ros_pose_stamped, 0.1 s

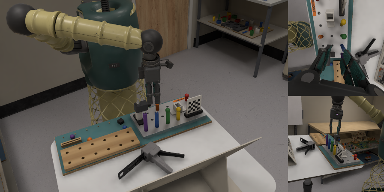R 686 123 164, 1 0 -100, 99 -11 1, 37. Camera 1524 -30 785, -80 11 -59, 18 98 -6
pose: {position: {x: 0.6865, y: 0.1232, z: 0.1643}, orientation: {x: 0.744, y: 0.668, z: 0.003, w: 0.002}}
gripper: {position: 0.0370}

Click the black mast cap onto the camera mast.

pose: {position: {x: 0.6783, y: 0.0967, z: 0.1684}, orientation: {x: 0.797, y: 0.604, z: -0.001, w: 0.001}}
